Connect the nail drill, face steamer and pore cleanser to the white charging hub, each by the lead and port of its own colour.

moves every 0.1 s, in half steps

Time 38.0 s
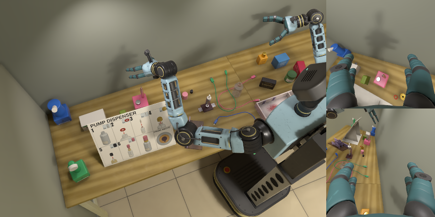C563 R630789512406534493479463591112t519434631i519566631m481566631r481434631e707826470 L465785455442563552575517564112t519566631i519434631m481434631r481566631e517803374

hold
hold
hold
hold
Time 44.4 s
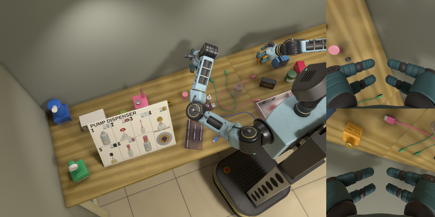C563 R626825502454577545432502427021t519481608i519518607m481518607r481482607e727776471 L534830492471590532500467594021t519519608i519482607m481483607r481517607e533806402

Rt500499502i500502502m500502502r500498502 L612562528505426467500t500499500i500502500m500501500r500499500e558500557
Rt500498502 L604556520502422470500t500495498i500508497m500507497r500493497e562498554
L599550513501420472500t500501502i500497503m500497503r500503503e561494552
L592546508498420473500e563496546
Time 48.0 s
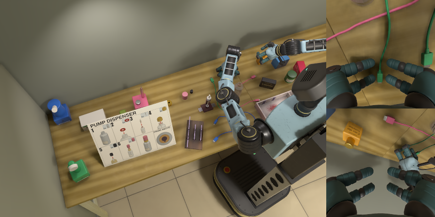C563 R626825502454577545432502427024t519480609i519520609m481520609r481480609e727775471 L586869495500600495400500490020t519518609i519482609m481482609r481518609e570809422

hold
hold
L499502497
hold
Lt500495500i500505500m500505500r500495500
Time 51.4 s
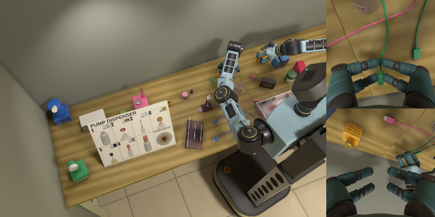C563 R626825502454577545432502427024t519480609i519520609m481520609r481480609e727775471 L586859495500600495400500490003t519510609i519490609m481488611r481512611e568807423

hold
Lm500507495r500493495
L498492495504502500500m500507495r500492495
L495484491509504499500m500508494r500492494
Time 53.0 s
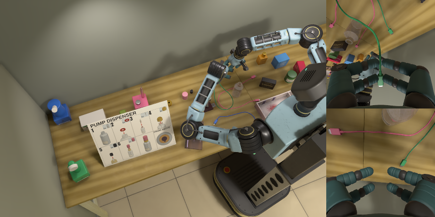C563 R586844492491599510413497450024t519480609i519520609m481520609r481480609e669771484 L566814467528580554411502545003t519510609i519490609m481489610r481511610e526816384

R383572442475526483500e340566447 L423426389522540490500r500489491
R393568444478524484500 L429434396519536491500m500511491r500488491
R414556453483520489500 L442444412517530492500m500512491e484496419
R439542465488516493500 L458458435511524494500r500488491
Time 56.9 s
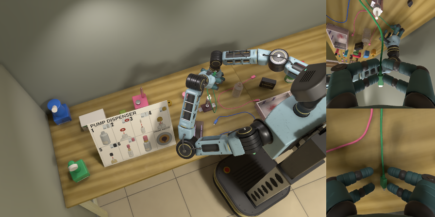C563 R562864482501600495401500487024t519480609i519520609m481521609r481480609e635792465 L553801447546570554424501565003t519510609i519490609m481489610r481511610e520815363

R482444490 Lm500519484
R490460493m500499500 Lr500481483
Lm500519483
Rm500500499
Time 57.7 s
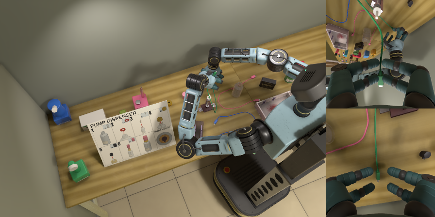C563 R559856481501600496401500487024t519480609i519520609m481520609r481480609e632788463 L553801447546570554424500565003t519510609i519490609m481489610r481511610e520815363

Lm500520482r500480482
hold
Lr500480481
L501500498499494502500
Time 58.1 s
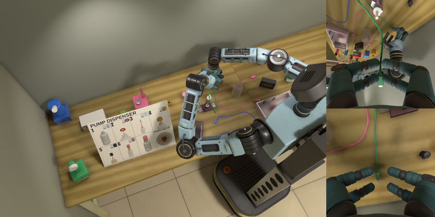C563 R559856480501600496401500487024t519480609i519520609m481520609r481480609e632788463 L553801447546570554424500565003t519510609i519490609m481489610r481511610e520815363

L501500498499484502500m500520481
L496500498495466502500
L494498498493448501500
L490500498488430502500r500480480
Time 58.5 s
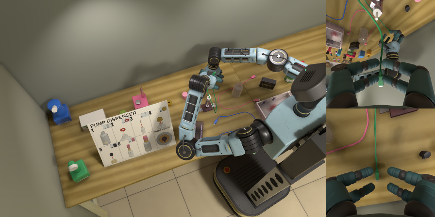C563 R559856480501600495401500487024t519480609i519520609m481520609r481480609e632788463 L552801447538572559415501553003t519510609i519490609m481489610r481511610e520814361

L490500498488420502500
L487500499486414503500m500520480
L489498500488412503500r500479480
L488498502488414503500m500521480e491460548
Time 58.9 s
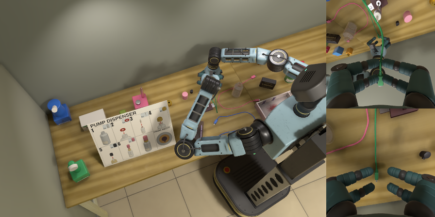C563 R559856480501600496401500487024t519480609i519520609m481520609r481480609e632788463 L549802447509577564401502511003t519510609i519490609m481489610r481511610e518809362

L488498502488416502500e488446549
L491498501490428502500r500479479e488438543
L492498499493444501500m500521479e491442531
L496498498496464500500e493460517
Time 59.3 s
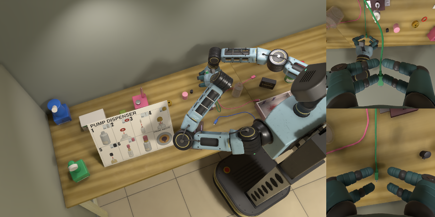C563 R559856481501600495401500487024t519480609i519520609m481520609r481480609e632788463 L547802448483580557404500470003t519510609i519490609m481489610r481511610e516801368

hold
L501498498
hold
Lr500479478
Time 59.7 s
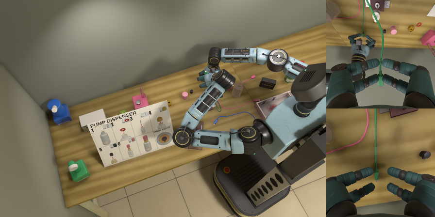C563 R559856480501600495401500487024t519480609i519520609m481520609r481480609e632788463 L546802448478581555407500463003t519510609i519490609m481489610r481511610e516798369

hold
Lm500522478r500478478
R511504500500502500500
R519512501
R535524504500504500500
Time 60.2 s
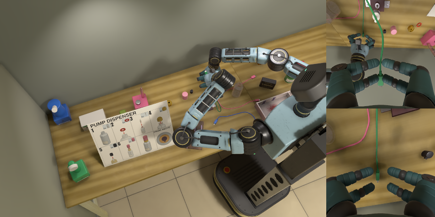C563 R561858481501600496401500487024t519480609i519520609m481520609r481480609e633788464 L546802447478581555407500463003t519510609i519490609m481489610r481511610e516798369

R549534508499506502500e546496545
R551540508e541498541 Lm500522477r500478477
R541540506500504500500
R523534501
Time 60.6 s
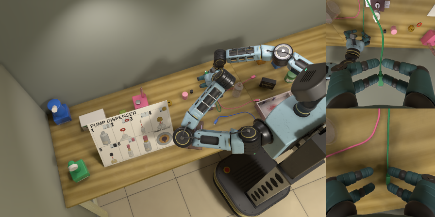C563 R567863482500600496401500490024t519480609i519520609m481520609r481480609e640788470 L546802448478581555407500463003t519510609i519490609m481489610r481511610e516798369

R509528499500502500500
R501520498
R494510500
R490506498
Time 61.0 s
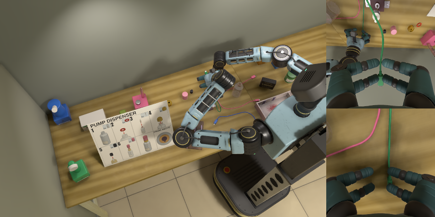C563 R567867482500600496400500491024t519480609i519520609m481519607r481480609e639790470 L546802447478581555407500463003t519510609i519490609m481489610r481511610e516798369

R486504498m500501502
R484504496m500502503
R484504496
R486500496m500504505
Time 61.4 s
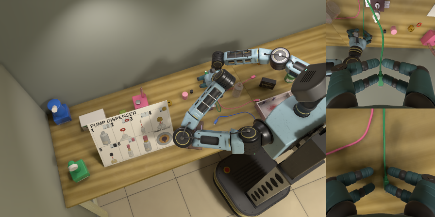C563 R564867482500600496400500491024t519480609i519520609m481517606r481480609e637791467 L546802447478581555407500463003t519510609i519490609m481489610r481511610e516798369

R486492496m500506505
R485474494
R482450492m500505504
R482438490m500501500 Lm500522477
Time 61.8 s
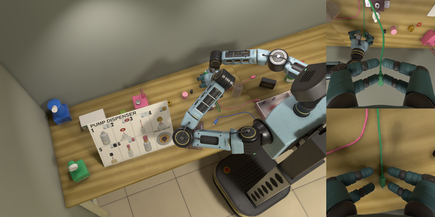C563 R561863481500600495400500491024t519480609i519520609m481522611r481480609e634791465 L546802448478581555407500463003t519510609i519490609m481489610r481511610e516798369

R484442491m500498499 Lm500522476r500478476
R492462492m500498498
Rm500498498
hold
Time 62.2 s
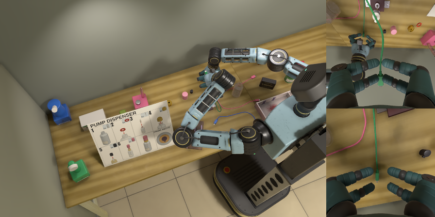C563 R559857480500600496400500491024t519480609i519520609m481521609r481480609e632788463 L546802447478581555407500463003t519510609i519490609m481489609r481511609e516798369

R503496499
hold
hold
L496504494497502501500
L490514487492506499500
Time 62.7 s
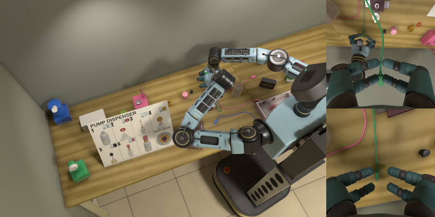C563 R559856480500600496400500491024t519480609i519520609m481520609r481480609e632788463 L546802447479581554407500463003t519510609i519490609m481489609r481511609e516798369

L477528473486510496500
L464544457479516493500
L452562443471520492500
L445578435465526492500
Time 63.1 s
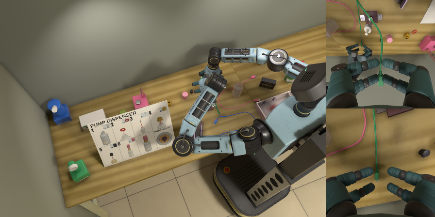C563 R559857480500600496400500491024t519480609i519520609m481520609r481480609e632788463 L540810441486588546404499472003t519510609i519490609m481489609r481511609e515798359

L448588439465526492500
L456594445466526492500
L467600454470524494500
L476602459471522496500
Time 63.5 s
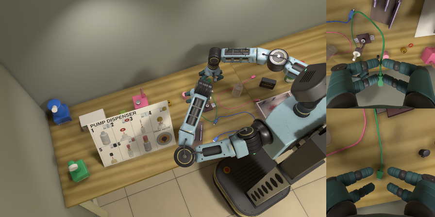C563 R559856480500600496400500491024t519480609i519520609m481520609r481480609e632788463 L533825432496595531401500486003t519510609i519490609m481489609r481511609e516797346

L482600466475520498500
L485594470477518499500m500522476
L490576476483514499500
L494556482487510499500
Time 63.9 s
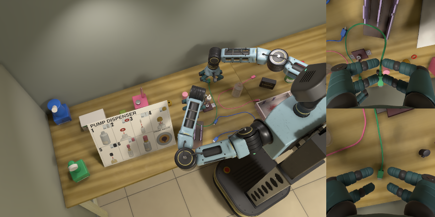C563 R559857480500600495400500491024t519480609i519520609m481520609r481480609e632788463 L530840427499598520400500495003t519510609i519490609m481489609r481511609e517798342

L498532490
hold
hold
hold
hold
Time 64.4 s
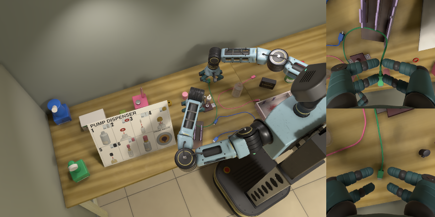C563 R559857480500600496400500491024t519480609i519520609m481520609r481480609e632788463 L530843426500598518400500497003t519510609i519490609m481489609r481511609e517798342

R503508499500506500500
R503520499500512500500
R502540496500522500500
R500554496500530500500 L503498499
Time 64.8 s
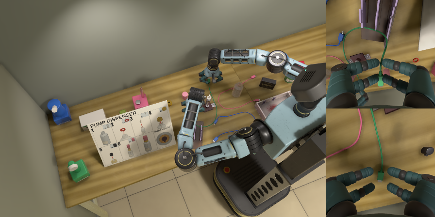C563 R559860480500600495400500498024t519480609i519520609m481520609r481480609e632790462 L530843426500598518400500497003t519510609i519490609m481489609r481511609e517798342

R500556494500528500500
R502550496500522500500
R502540496
R503530497 Lr500478476
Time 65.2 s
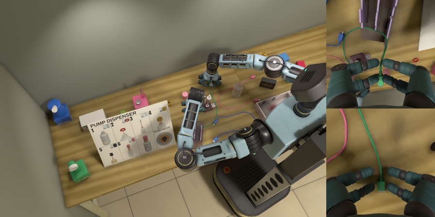C563 R558868480500600495400501509024t519480609i519520609m481520609r481480609e630795459 L530843426500598518400500497003t519510609i519490609m481489609r481511609e517798342

R503518499
Lr500478475
hold
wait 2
Rt500505500i500495500m500495500r500505500
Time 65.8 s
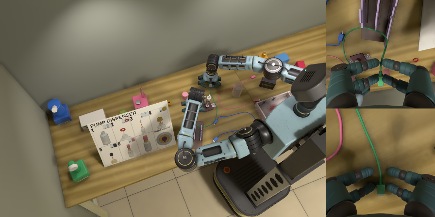C563 R558870480500600495400500510024t519480609i519520609m481520609r481480609e629797457 L530843426500598518400500497003t519510609i519490609m481489609r481510609e517798342

R505498498
Rt500505500i500495500m500495500r500505500
Rt500505500i500495500m500495500r500505500
Rt500505500i500495500m500500501r500503500
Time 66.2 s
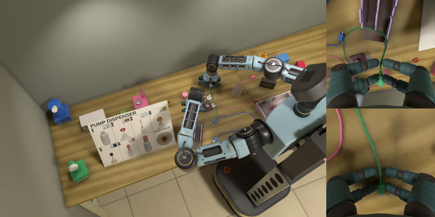C563 R558870480500600495400500510013t519485609i519515609m481515609r481485609e629797457 L530843426500598518400500497003t519510609i519490609m481489609r481510609e517798342

Rt500505500i500495500m500501500r500499500
Rt500505500i500495500r500499500
Rt500505499i500495500r500499499
Rt500505500i500495500 L503498499
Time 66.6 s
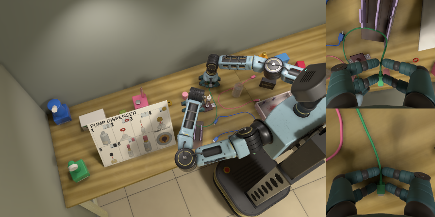C563 R558870480500600495400500510001t519492609i519509609m481516609r481484609e629797457 L530843426500598518400500497003t519510609i519490609m481489609r481510609e517798342

Rt500505500i500495500
Rt500505500i500495500
Rt500506499i500494499 Lm500522476
Rt500503497i500496497m500497499r500503499 Lm500522475
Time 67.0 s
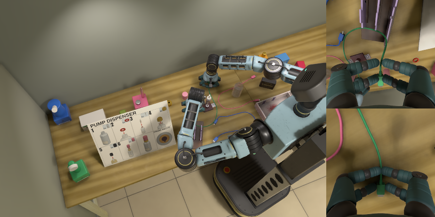C563 R558870480500600495400500510000t519494611i519508611m481516609r481484609e629797457 L530843426500598518400500497003t519510609i519490609m481489609r481510609e517798342

Rt500504495i500493494m500494497r500506497
Ri500493494
Rt500505496r500505498
Ri500494496
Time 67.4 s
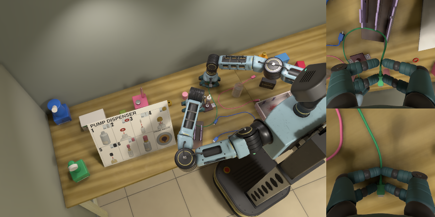C563 R558870480500600495400500510000t519494610i519507610m481515609r481486609e629797457 L530843426500598518400500497003t519510609i519490609m481490609r481511609e517798342

hold
hold
R505494498t500504497m500496498
R505488498t500501498i500498497m500495499r500504499
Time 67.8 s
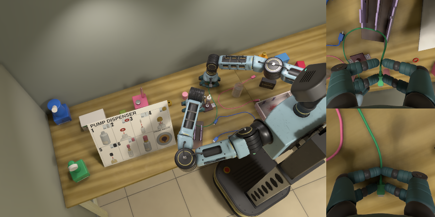C563 R558870480500600495400500510000t519494610i519507610m481515609r481486609e629797457 L530843426500598518400500497003t519510609i519490609m481490609r481511609e517798342

R504480500t500497499i500501499m500495500r500504500
R504472500t500496499i500502499m500495500
R505460498i500502499m500494499r500505499
R505450498m500493498r500507498e506466516 Lr500478476
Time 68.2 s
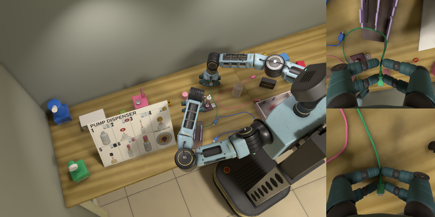C563 R558866480500600495400500510003t519490609i519509609m481514611r481486611e630795459 L530843426500598518400500497003t519510609i519490609m481490609r481511609e517798342

R505448498
R505456498m500492496r500508496
R505472498m500491495r500509495
Rm500490495r500510495
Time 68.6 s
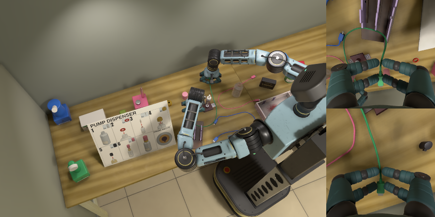C563 R559859480500600495400500510004t519490609i519510609m481514612r481486612e631790462 L530843426500598518400500497003t519510609i519490609m481490609r481511609e517798342

R503494499m500490494r500510494 Lm500522476
Rm500489493r500511493
hold
Rm500488492r500512492
R504496500502500501500m500487491r500513491
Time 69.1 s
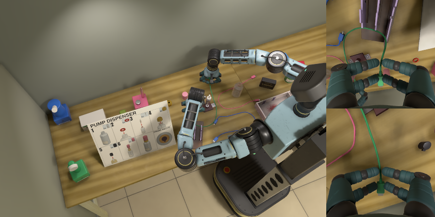C563 R558859480500600495400500510004t519490609i519510609m481514612r481486612e631790461 L530843426500598518400500497003t519510609i519490609m481489609r481511609e517798342

R509488499506496502500m500487490 L507490499500504500500
R519476497510492502500m500486490r500514490 L512480497503510499500
R533454494520482504500m500486489r500515489 L523460497508522497500
R551432491533474505500m500485489 L535442493513534495500
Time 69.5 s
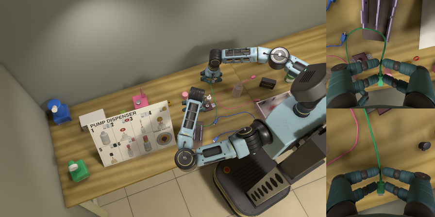C563 R560856480499600500400499506004t519490609i519510609m481513611r481486612e635785466 L531840426501598519400501501003t519510609i519490609m481489609r481511609e517797341

R568406488544464508500m500485488r500516488e584380553 L548418490519548491500
R582386485553456509500m500484487 L557398487524558489500
R591374484557452509500r500517487 L566384489527566488500
R595368486557450509500m500483486r500517486 L570378488530570486500
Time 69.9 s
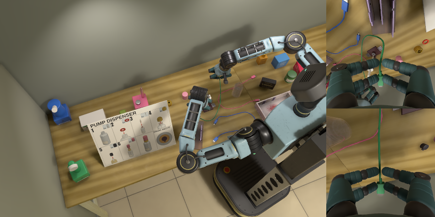C563 R571840479491596526401495484004t519490609i519510609m481513611r481487611e649766473 L539826425513595528404504529003t519510609i519490609m481489609r481511609e518791336

R592366489553454509500r500518486e607384498 L571376491530568486500
R588364492548460509500r500518485e609398489 L571376495530564485500
R583362494540466508500m500482485e609412483 L575376501530554485500
R578358494534474508500m500482484r500519484e613428480 L577376509531542483500
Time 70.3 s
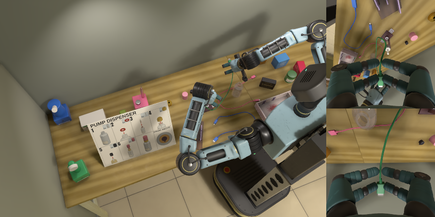C563 R584819478477585547408497460004t519490609i519510609m481513611r481487611e667748473 L550807424530588536420503561003t519510609i519490609m481489609r481511609e517788337

R573356496526480506500m500481484r500519483e612444478 L579378518532528481500
R571354497521484507500m500481483r500520483e610458477 L580380525531516478500
R570352499517486505500m500480483r500520482e608468476 L582384532530504476500
R570352499517488507500m500480482e604478475 L582388537528496475500
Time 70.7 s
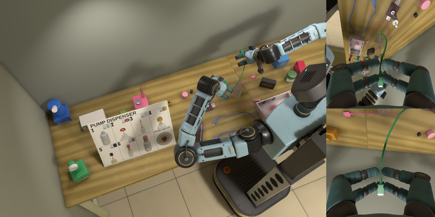C563 R595796478468577554413499450004t519490609i519510609m481513611r481487611e685740470 L563788428543578546428499570003t519510609i519490609m481489609r481511609e515792348

R568358498515488506500r500521481e595486475 L579398538525490476500
R562370498513490505500m500479481e584494477 L570408536522488479500
R548396499511492505500r500522480e562498481 L556430528516490483500
R535426500m500478480 L538450518513494486500
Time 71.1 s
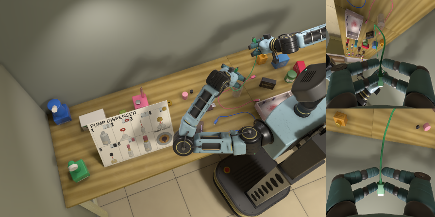C563 R604776478462572558417499445004t519490609i519510609m481513611r481487611e699739466 L574773434549566557424499565003t519510609i519490609m481489609r481511609e514790360

R520456500506498502500m500478479r500522479 L522472509
Rr500523478
Rm500477478
R503496499500500500500r500523477
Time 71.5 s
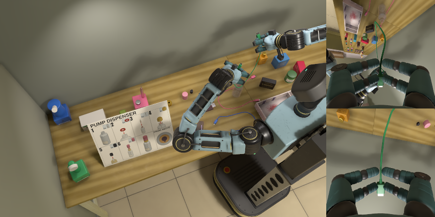C563 R606771478460570559417500444004t519490609i519510609m481513611r481487611e702739465 L576770436550563559424500565003t519510609i519490609m481489609r481511609e514790363

Rm500477477r500524477 L503498499
Rr500524476
Rm500476476
Rr500524475
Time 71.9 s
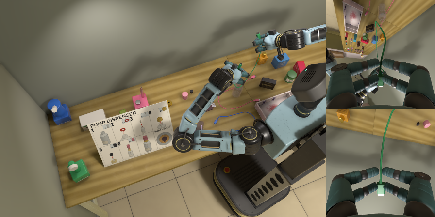C563 R606770478460571559417500444004t519490609i519510609m481513611r481487611e702739465 L576769436551562560424500565003t519510609i519490609m481489609r481511609e514790363

Rm500476475
hold
L503498499
R503492499m500476474e500492500 L503492499e499490497
R503480499r500524474e500480500 L503480499e499478497
R503464499e500464500 L503466499e500462496
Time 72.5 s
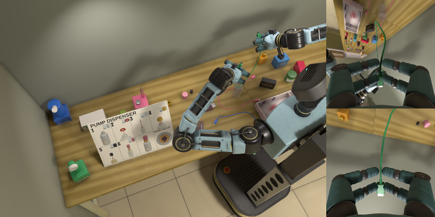C563 R606769478460571559417500444004t519490609i519510609m481513610r481487611e702738465 L576768436551562560424500565003t519510609i519490609m481489609r481511609e514789363

R502450496e499452502 L503450497e500450500
R502436496e497444501 L503436497e500442504
R502430496e498442499 L503430499e501438509
R503434499e498444499 L503434499e501440509
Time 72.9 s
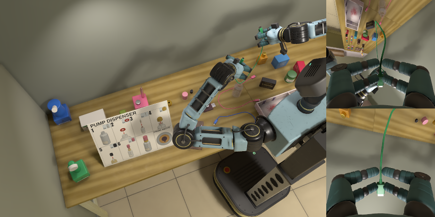C563 R606759478460571559417500444004t519490609i519510609m481513610r481487610e702730465 L576758436551562560424500565003t519510609i519490609m481489609r481511609e514780363

R503442499e500446500 L503442499e500444504
R503444499e500446500 L501444498e499446502
R503446499e499446502 L501446498e500446500
R503444499e499444502 L501444498e500446500
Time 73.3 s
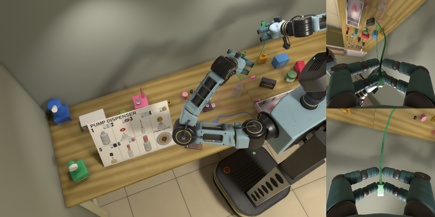C563 R606750478460571559417500444004t519490609i519510609m481513610r481487610e702721465 L576749436551563559424500565003t519510609i519490609m481489609r481511609e514771364

R503440499e499442502 L503440499e500442500
R503440499e500440500 L503440499e500440500
R503442499e500442500 L503442499e500442500
R503442499e500444500 L503442497e500444500
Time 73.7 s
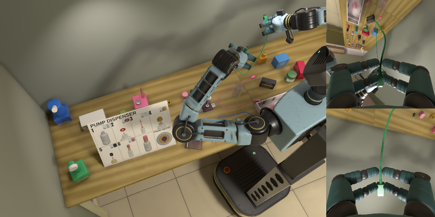C563 R606741478460571559417500444004t519490609i519510609m481513610r481487610e702712465 L576740436551562560424500565003t519510609i519490609m481489609r481511609e514762364

R502446496e499446502 L503446497e500446500
R502444496e499446502 L503444497e500446500
R502446496e499446502 L503446499e500446500
R503448499e499446502 L503448499e501446498
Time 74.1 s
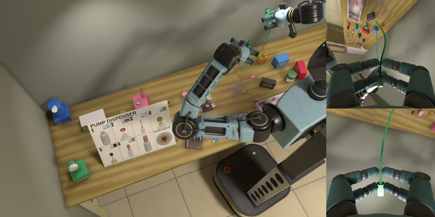C563 R606733478460571559417500444004t519490609i519510609m481513610r481487610e702703465 L576732436551562560424500565003t519510609i519490609m481489609r481511609e514754364

R503456499e501446503 L503456499e499450491
R503470499e501460503 L503470499
hold
L501492498
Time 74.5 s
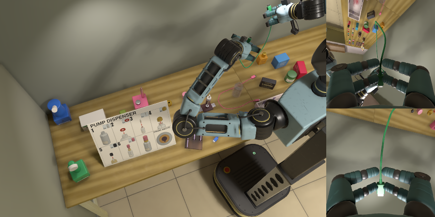C563 R606728478460571559417500444004t519490609i519510609m481513610r481487610e702696465 L576727436550562560424500565003t519510609i519490609m481489609r481511609e514747362

R503496499
hold
hold
L503498497
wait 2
